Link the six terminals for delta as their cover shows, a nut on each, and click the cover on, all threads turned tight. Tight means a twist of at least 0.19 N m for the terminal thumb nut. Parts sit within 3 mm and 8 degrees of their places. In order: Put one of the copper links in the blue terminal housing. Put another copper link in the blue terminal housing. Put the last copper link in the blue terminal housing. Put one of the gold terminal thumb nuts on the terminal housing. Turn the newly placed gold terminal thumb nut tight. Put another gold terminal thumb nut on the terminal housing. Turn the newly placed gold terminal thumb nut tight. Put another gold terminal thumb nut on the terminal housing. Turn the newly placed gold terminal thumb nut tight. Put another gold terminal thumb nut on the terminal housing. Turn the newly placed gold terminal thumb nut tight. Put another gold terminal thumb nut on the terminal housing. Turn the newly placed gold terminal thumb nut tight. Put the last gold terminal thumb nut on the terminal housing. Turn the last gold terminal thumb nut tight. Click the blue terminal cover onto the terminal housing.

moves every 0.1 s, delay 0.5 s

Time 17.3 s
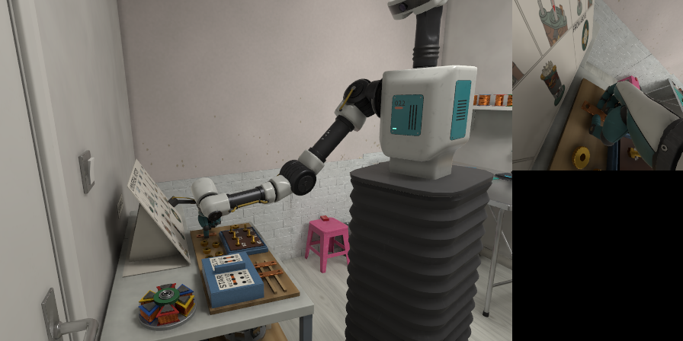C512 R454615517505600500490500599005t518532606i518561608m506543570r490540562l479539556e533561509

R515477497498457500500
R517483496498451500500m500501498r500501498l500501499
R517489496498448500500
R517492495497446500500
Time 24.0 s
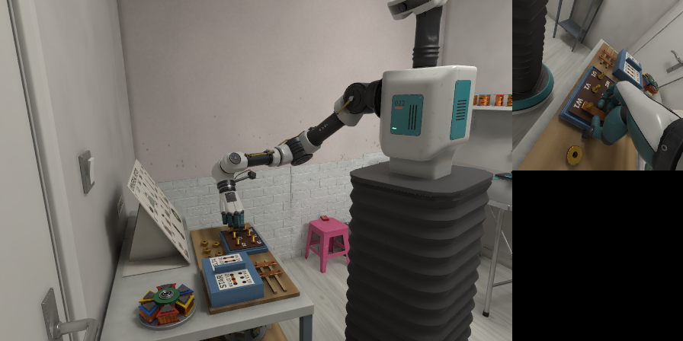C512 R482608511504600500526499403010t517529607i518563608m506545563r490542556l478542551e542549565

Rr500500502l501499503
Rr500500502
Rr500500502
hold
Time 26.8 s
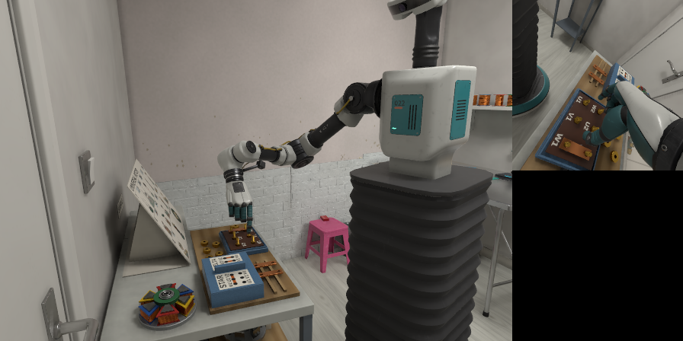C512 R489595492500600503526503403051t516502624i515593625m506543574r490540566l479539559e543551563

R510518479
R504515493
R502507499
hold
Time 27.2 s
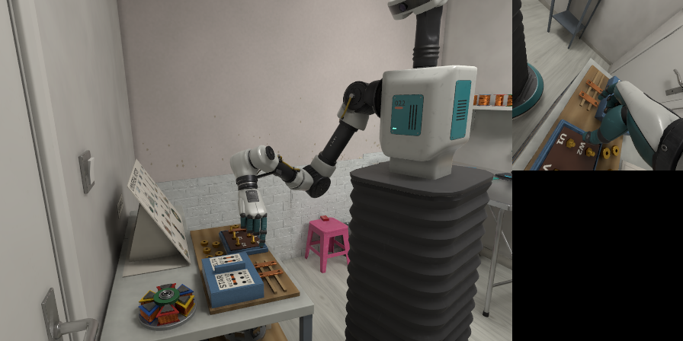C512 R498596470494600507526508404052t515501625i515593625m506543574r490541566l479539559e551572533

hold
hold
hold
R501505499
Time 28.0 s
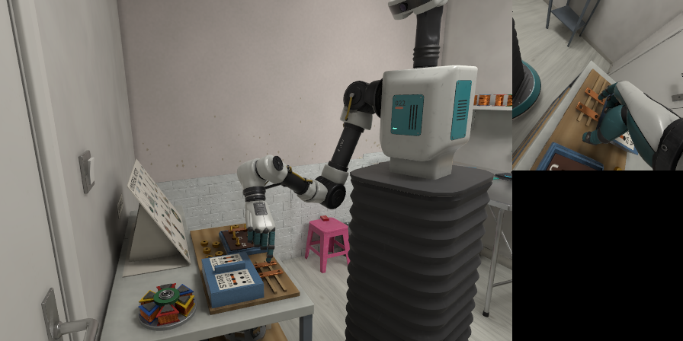C512 R501601462492599508525510404052t515501625i515593625m506543574r490541566l479539559e560577516

R501505499
R501502499
hold
hold
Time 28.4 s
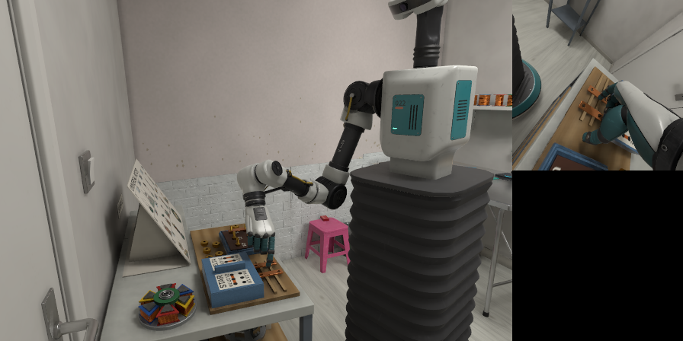C512 R501606462492599508525510404052t515501625i515593625m506543574r490541566l479539559e561578517

R501499500
hold
R501499497
R502498493
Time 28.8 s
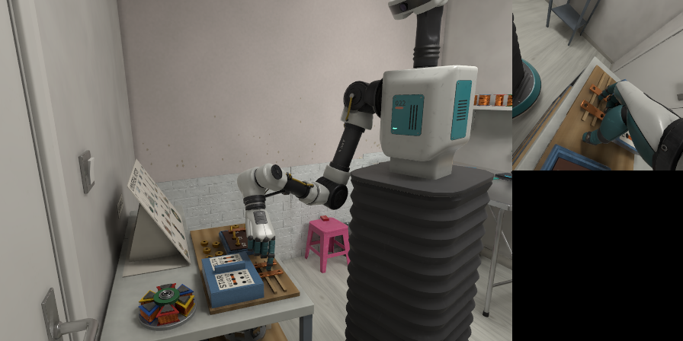C512 R501608462492599508525510404052t515501625i515593625m506543574r490541566l479539559e562578517

R504498489
R505498486
R504499487
hold
R501497498
R501492500
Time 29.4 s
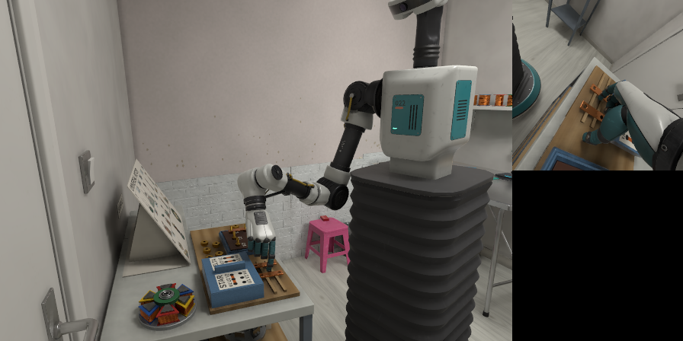C512 R501608460492599508525510404052t515501625i515593625m506543574r490541566l479539559e562578515

R500488502498499502500t500505498i500491492
R500486504495499504500t500510491i500487485
R500491507492500506500t500512485i501488484
R500498508490500507500t500510485i501491490
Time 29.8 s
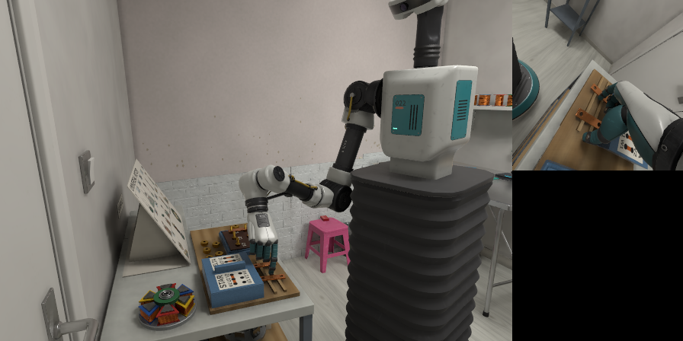C512 R503608457492599508525510404052t515501625i515592625m506543574r490541566l479539559e564578510

R500503506492500506500t501510490i502490496
R500502503t501506497i500501500
Rt501507497i501496498m500500499r500500499l500501499
Rt500504499i500497500m500500501r500499500l500500501
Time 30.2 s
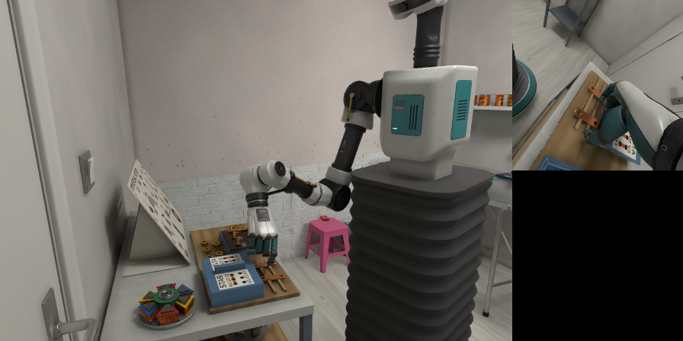C512 R502604458489599504526507404038t516509620i515580614m506543574r490541566l479539559e563578513

Rl500500501
Rt500501500m500500501r500500501
Rt500499500i500499500
R500504500500499500500t500501499i500497498m500500499r500501499l500501499
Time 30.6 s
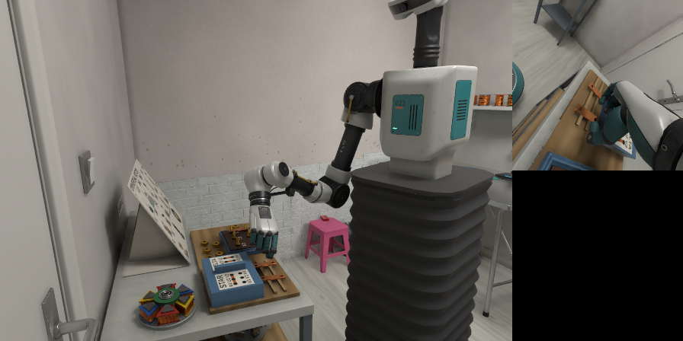C512 R501605460483598495526500403024t517520608i516574608m506543574r490541566l479539559e566579522

R500513500t500500499i500499499r500500499l501500500
R500519500t500503499i500497499m500500498r500500499l501500499
R501519499t501501501i500501501m500500501r500500501l501500500
R501515499m500500501
R501511499
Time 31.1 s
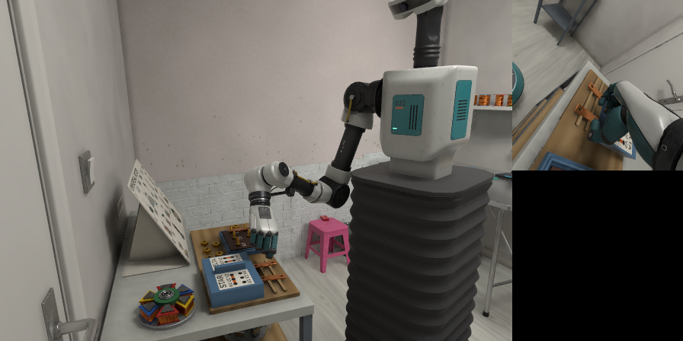C512 R501605459483598496526500403018t517523606i517569608m506543575r490540566l479539560e565579522

R501506500
hold
hold
Rt500505500i500495500
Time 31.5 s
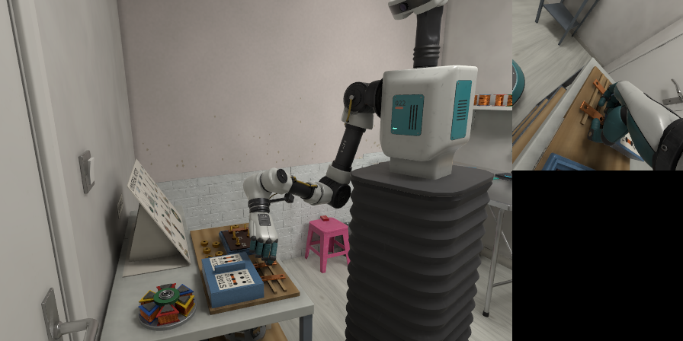C512 R501611460483598495527500404015t517525606i517567607m506543573r490540565l479539559e567579522

hold
Ri500495500
Ri501495500
Rt501502500i501495500
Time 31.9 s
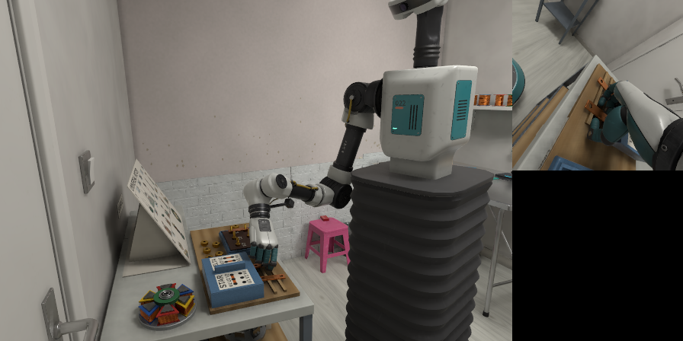C512 R501614460483598495526500404016t517525607i517569608m506543574r490540566l479539559e568579522

R501499499i501495500
Rt500503500i500495500
Rt500500499i500498499
Rt501503498i501497497m500500498r500500498l500500499
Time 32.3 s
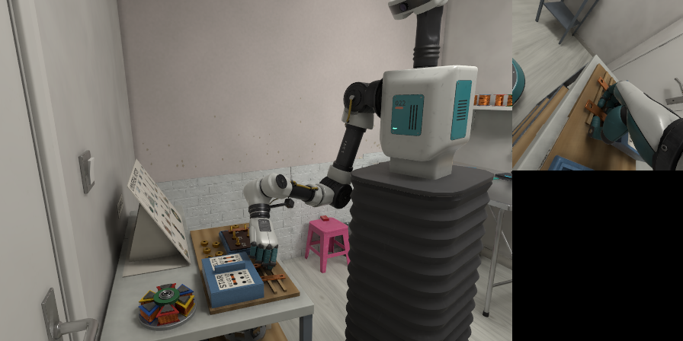C512 R501614460483598495526500404009t517529607i518564608m506543574r490540566l479539559e568579522

Rt501504497i501495496m500500497r500500497l500500497
Rt500502499i500497499m500500497
R501495499t500502499i500497499m500500497r500500497l501500497
R501492499t500499500i500498499m500500497r500500497
R500489499m500500497l500501498
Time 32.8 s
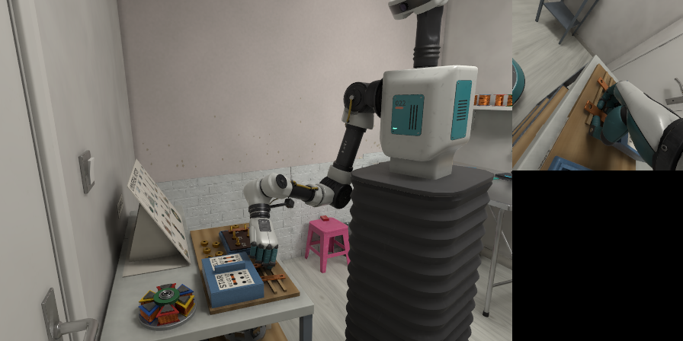C512 R501614459483598495526500404007t517530607i518560608m506543574r490540566l479539559e568579522

R500487500t500500499m500500497r500501498
R500480501t500503499i500497499m500501498l500501499
R499473504
R494470515r500501499
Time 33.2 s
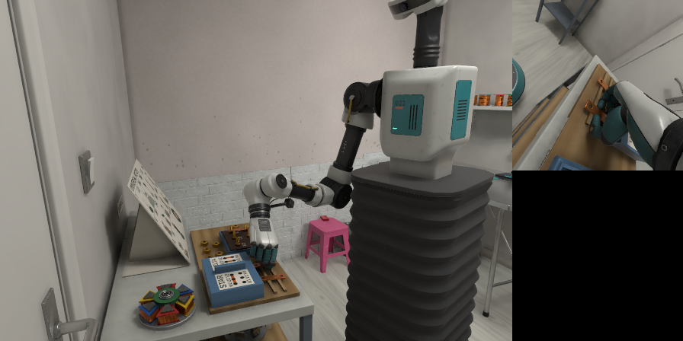C512 R501614460483598495526500404005t518532606i518560608m506543570r490540562l479539556e568579522

R489472528
R484481540
R482491545
R481498547
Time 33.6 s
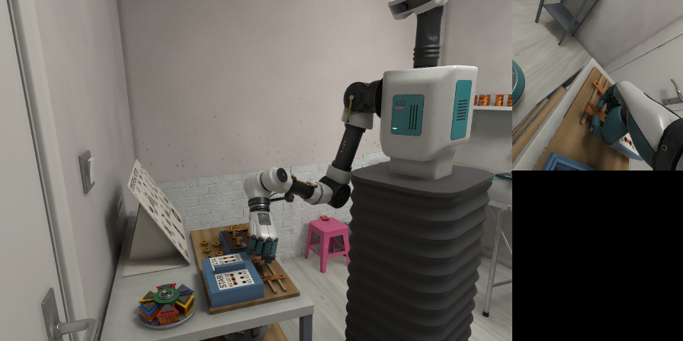C512 R501608460483598495526500404005t518531606i518559607m506544567r490541560l479540554e566579523

R480499547
R481499546
R481499544500501500500
R485503535
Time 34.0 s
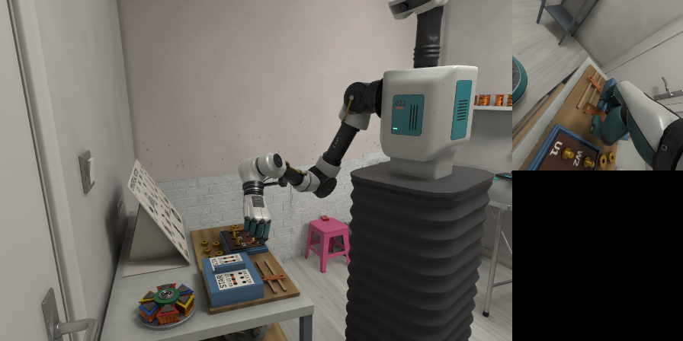C512 R496599471483598495527500404005t518532607i518559607m506544567r490542560l479541554e558573538

R489507524
R496507512
hold
hold
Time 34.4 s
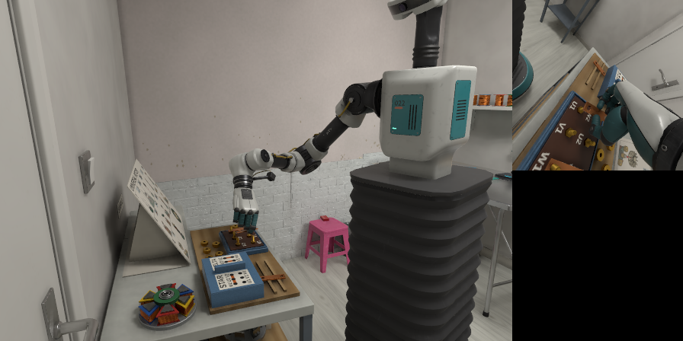C512 R488599490483598495526500404005t518532607i518559607m506544567r490542560l479541554e549557562

hold
hold
hold
hold
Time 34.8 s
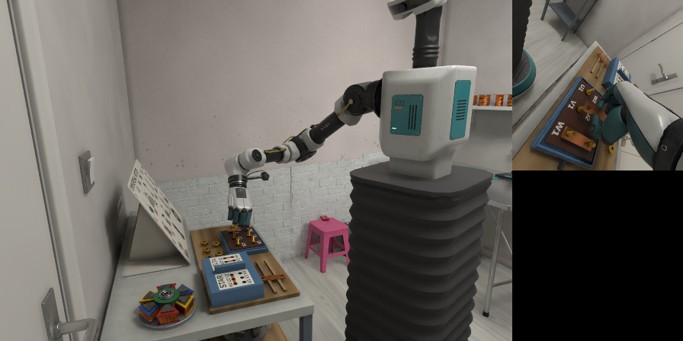C512 R484602498483598495526500403005t518532607i518559607m506544567r490542560l479541554e547547571

R500499498
hold
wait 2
R501500500500503500500
R501501500500505499500i500498500
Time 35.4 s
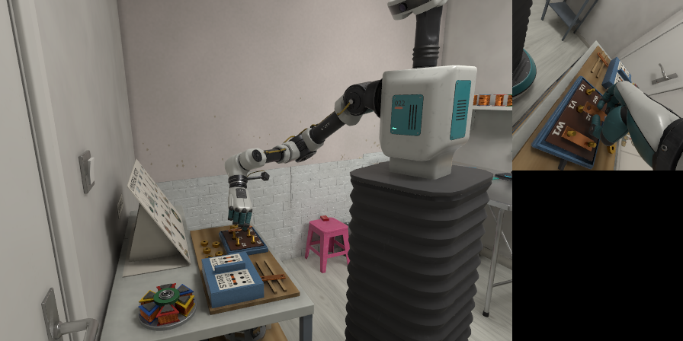C512 R485602498483598495526500403005t518532607i518559607m506544567r490542560l479541554e547546571

R501502500500507499500
R501503499499507499500
R501503499
R501504499500502499500
R501505499t500502498i501497499
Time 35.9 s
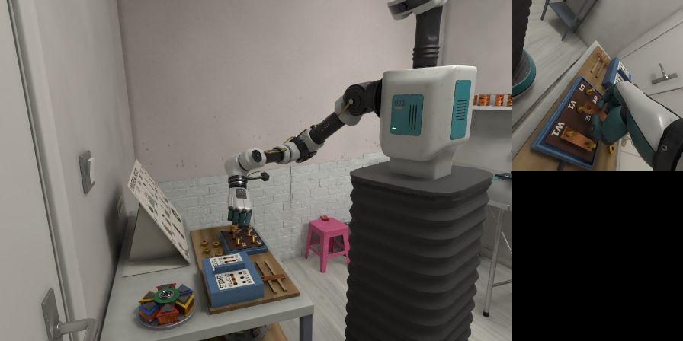C512 R484602498483598495525500403005t518532607i518559607m506544567r490542560l479541554e547547570

R500505498m500500499l500500499
R500503498
R500502498r500500499
R501500498i500497499
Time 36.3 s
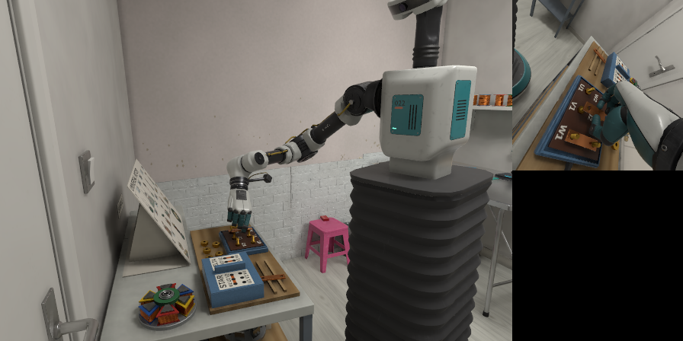C512 R485603498484599496516499401005t517532607i518560608m506544567r490542560l479541554e548547572

Rt500503498i500496499m500500499
Rt500504497i500496498r499501498l500501499
Ri501495498m500501498
Rt500505496m500501498l500501498
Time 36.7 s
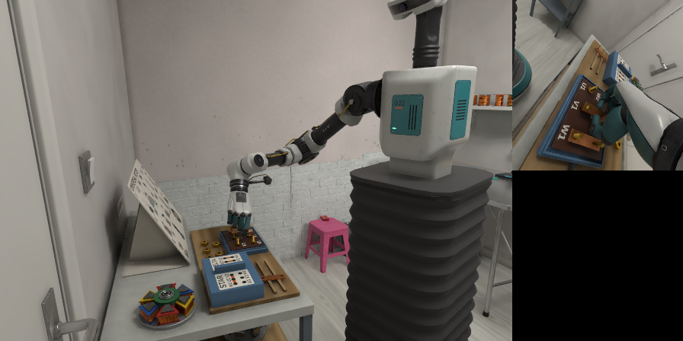C512 R485606499485599496516499401005t518532607i519560608m506544566r490542559l479541553e549549570

R500500498500500499500i501495498r500501499
R500503498501500496500m500500499r500501499
R499505498501500495500
R500505497501500495500
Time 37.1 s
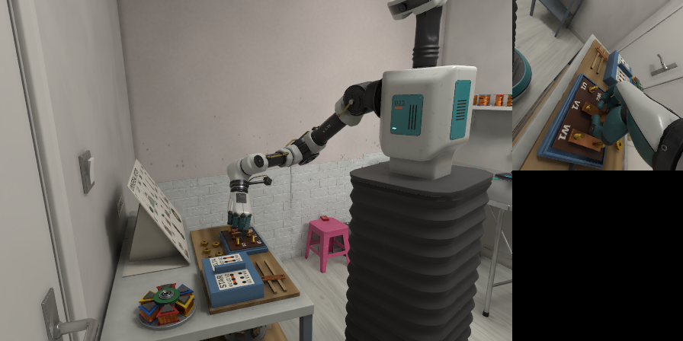C512 R485606499485599496516499401005t517532607i518559608m506544565r490542558l478541553e549549570

R500504497501500496500
R500504498
hold
R501503498
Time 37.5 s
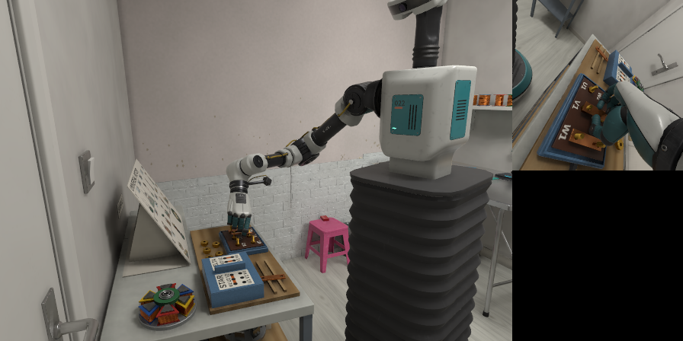C512 R485607499486599497516499401005t518532607i518559608m506545563r490543557l478542551e549550569

hold
hold
R500501497t500502499i500497499
R500500497t500500501i500499500
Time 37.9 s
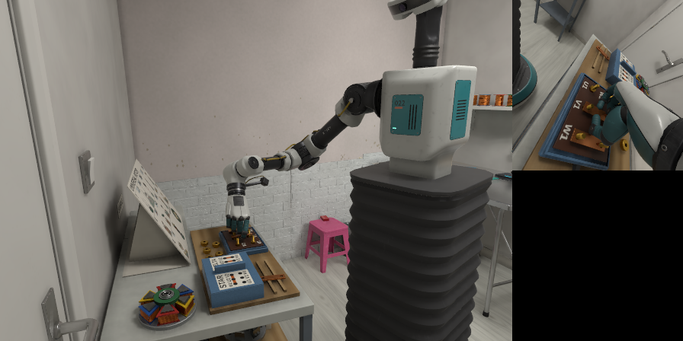C512 R485608499492600498516499401005t518532606i518559608m506545563r490543556l478542551e548553565

Rt500498501i500502500
Rt500495501i500504500
Rt499494500i499507499m500499503r500499502l500499501
Rt499494501i499505500m500499506r500497504l500500503
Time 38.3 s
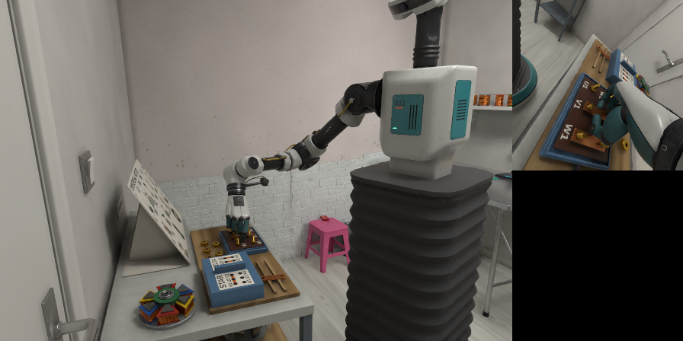C512 R485609499492600498516500401005t518533606i518560608m506545563r490543556l478542551e548553565

Rt500499500m500498507r500499503l500499503
R501499500m500499507r501497504l501498506
Rm500500505r501498504
R501498500l500500503
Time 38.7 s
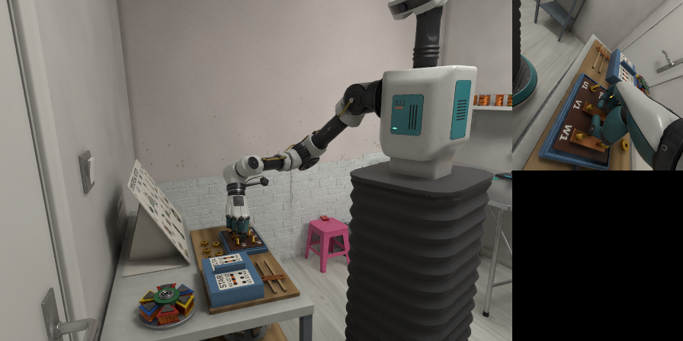C512 R485608498492600498516500401008t518531606i518562608m506545563r490543556l478542551e548554565

R501493499r500500502l500500502
R501488499m500500501r499500502
R501481499r499501502
R501479499l501500501
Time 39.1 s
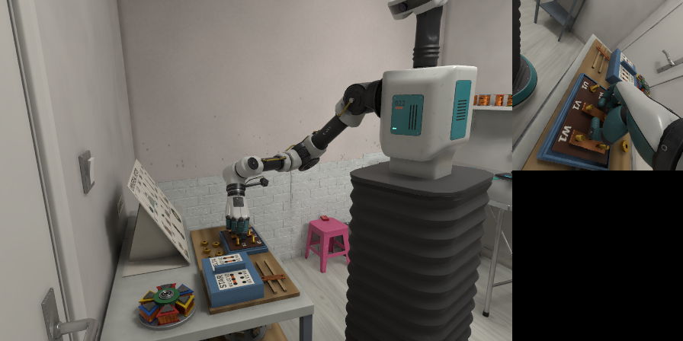C512 R484609498492600498516500401013t517527607i517567608m506543571r490541560l478540555e548554564

R501484499r500501501
hold
hold
hold
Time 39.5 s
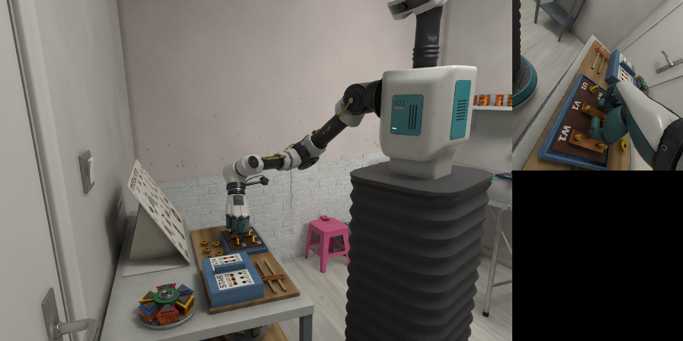C512 R485607498492600498516499401013t517527607i517567608m506543574r490539564l478539559e548552566

R502494492t500498500i500502500
R506489483500500501500
R512490468500500502500
R517495456500500502500
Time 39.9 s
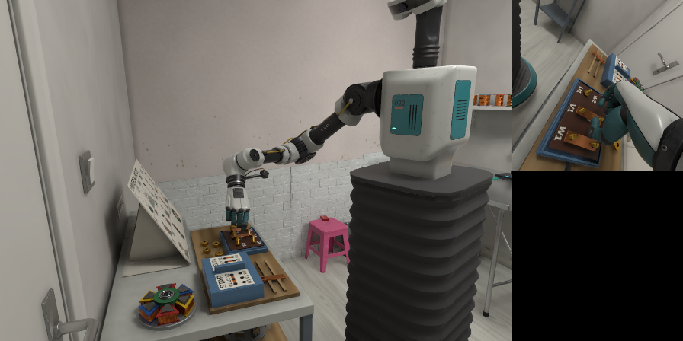C512 R485601498492600498516500401013t517527607i517567608m506543574r490540566l479539560e546548569

R520498447499500502500
R520498444500500503500
R520498444500501503500
R521499444500501503500
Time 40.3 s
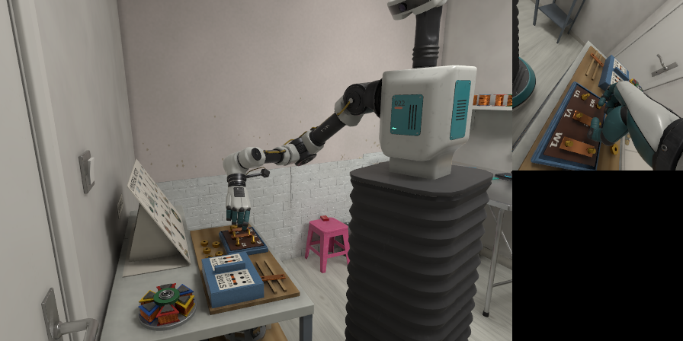C512 R486599494491600498516500401015t517526607i517568608m506543574r490540566l479539560e546549568

R521499443500500503500
R521499444500500503500
R520501447500500503500
R519504453
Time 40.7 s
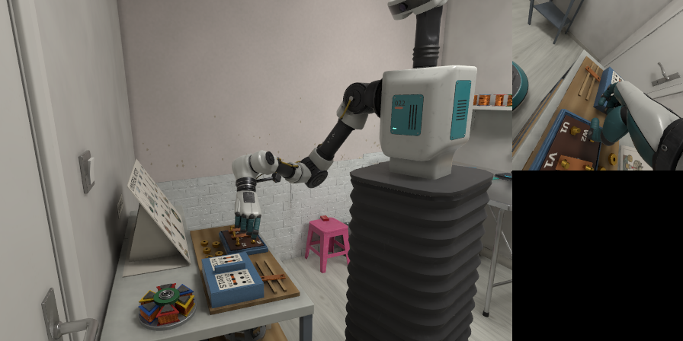C512 R493599475488599498516500401016t517525607i517569608m506543574r490540566l479539560e553567549

R513512467500500502500
R507517482
R503514494
hold
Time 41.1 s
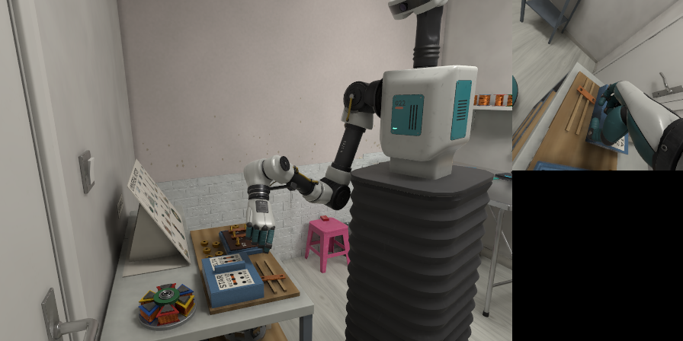C512 R501599454485599497515500401016t517525607i517569608m506543574r490540566l479539560e564579517

hold
hold
hold
R501508499500502500500
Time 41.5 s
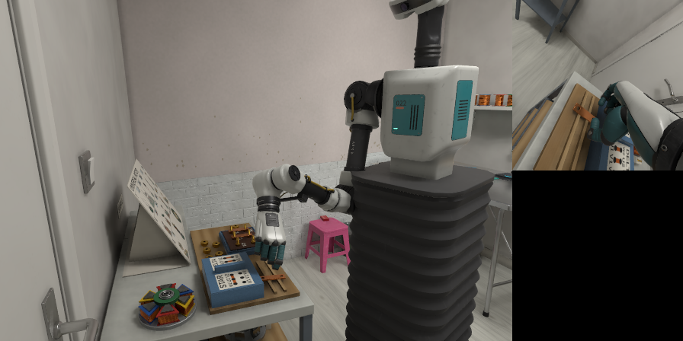C512 R505604442483598497515500401016t517525607i517569608m506543574r490540566l479539560e574579499

R501517500500503500500
R501521500500503500500
R501517500
R501512499
R501509499
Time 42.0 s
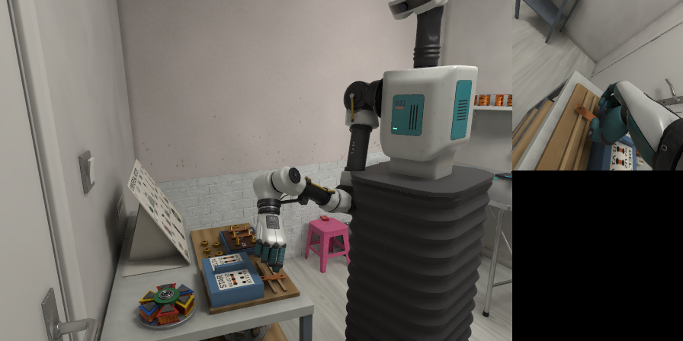C512 R505605442482598497515500401016t517525607i517569608m506543574r490540566l479539560e575579499

hold
hold
Rt500499500
hold
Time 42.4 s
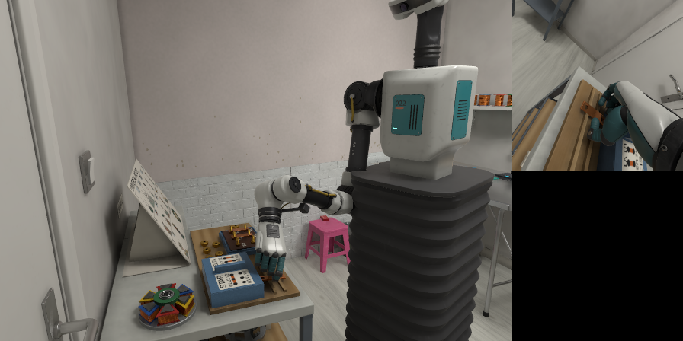C512 R505612442482598498512500401016t517525607i517569608m506543574r490540566l479539560e577580500

hold
Rt500505500i500495500
hold
Ri501495500
Ri501495500
Rt501501500i501495500
Rt500502500i500495500
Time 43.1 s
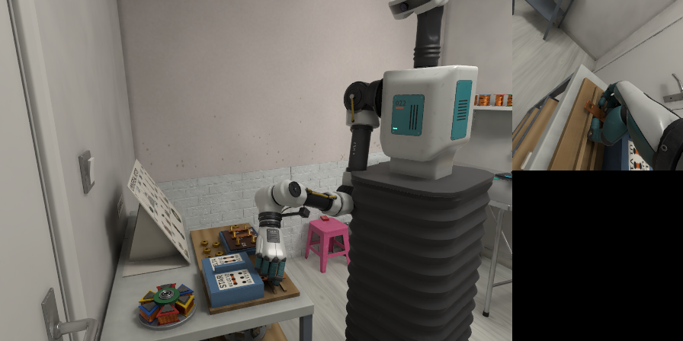C512 R505614442482598498512500401016t517525606i517569608m506543574r490540566l479539560e577580500

Rt501501500i500499500
Rt500501499i500498498l500500499
Rt501503498i501496497m500500497r500500497l500500497
Rt500501499i500497498
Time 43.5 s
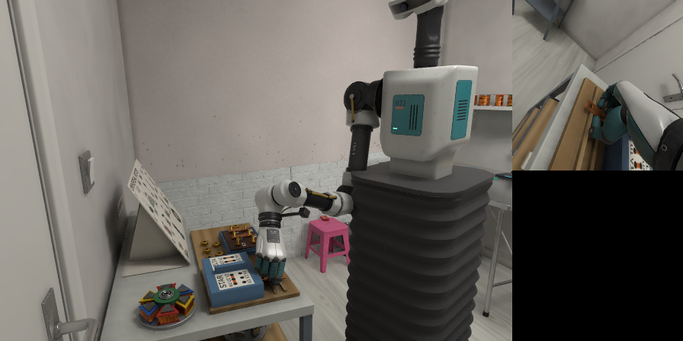C512 R505614442482598498512500401008t517530606i518563608m507543574r490540566l479539560e577580500

R501497500t500502499i500497499m500500497r500500497
R501494500m500500497r500500497l500500498
R501491500m500500497l500500498
R501489499
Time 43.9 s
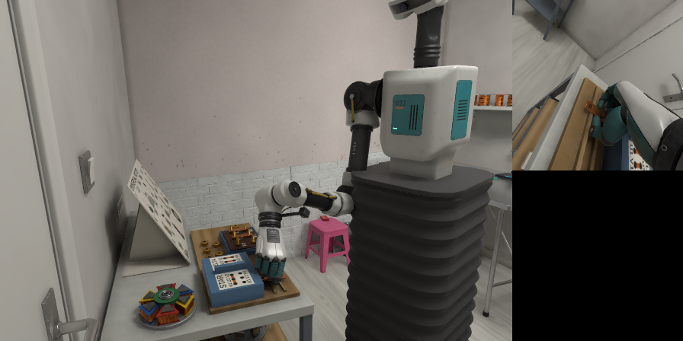C512 R505614442482598498512500401007t517530606i518560608m507543574r490540566l479539560e577580500

R500484500m500501498r500501499l500501498
R499477502
R496474512500499500500
R490477526500497500500
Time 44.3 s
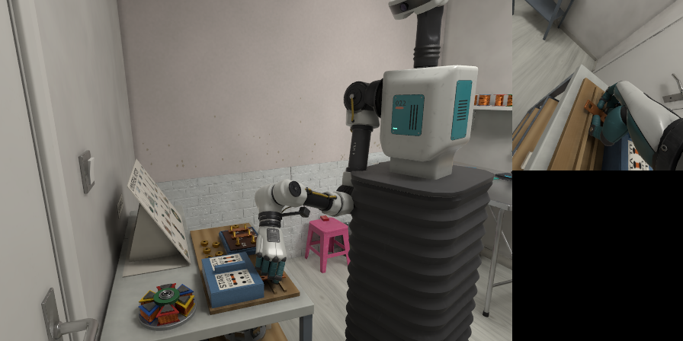C512 R505614442482598498512500401005t518531606i518560607m507543570r490540562l479540556e577580500

R485484540500496500500
R482492547500496500500t500502499r500501499
R482497549500496500500
R482498548500495500500
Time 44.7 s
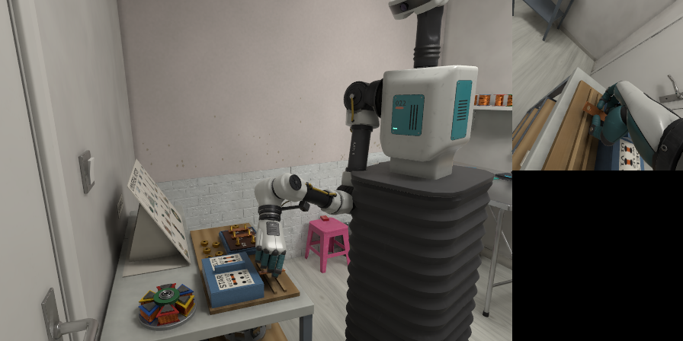C512 R505608442482598498512500401005t517531606i518559607m507544567r490541560l478540554e576579500

R482498548500495500500
R482499547500496499500
R483499545500496499500
R485499538500497500500
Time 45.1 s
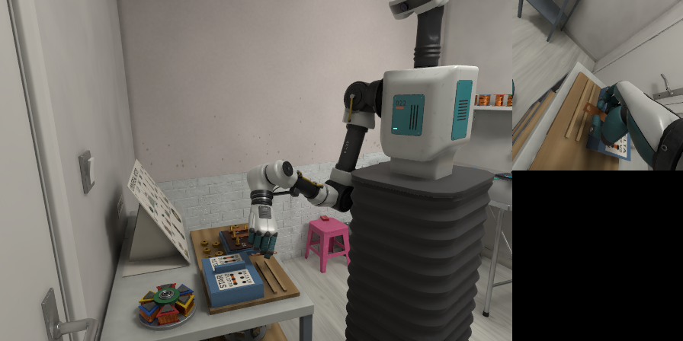C512 R500602456482598497516500401005t517531606i518559607m507544567r490541560l478541554e566579517

R489499527500497501500
R495499513
hold
hold
